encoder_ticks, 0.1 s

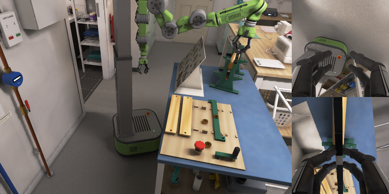R joints 27 33 71 11 106 164 117, 549 -430 1139, -6 5 -100, 79 -61 -8, 9, tips 19 -14 145, 18 10 145, -18 10 145, -18 -15 145. L joints 74 -5 -2 68 155 86 -88, 135 388 604, -6 -20 -98, 98 19 -10, 40, tips 18 28 147, 18 -27 147, -18 -27 147, -18 27 147. Torso joints 783. Base. Camera -276 -1438 1574, 20 80 -56, 97 -22 3
2353,2419,2852,2168,3258,3916,3375,9,19,-14,145,18,10,145,-18,10,145,-18,-15,145,2892,1993,2023,2820,3809,3031,1047,40,18,28,147,18,-27,147,-18,-27,147,-18,27,147,783,0,0,2048

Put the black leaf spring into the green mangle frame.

2289,2467,2791,2183,3260,3921,3455,0,19,21,121,18,-38,103,-18,-40,101,-18,35,105,2893,1989,2026,2827,3806,3039,1043,40,18,29,147,18,-28,147,-18,-28,147,-18,28,147,781,0,0,2048
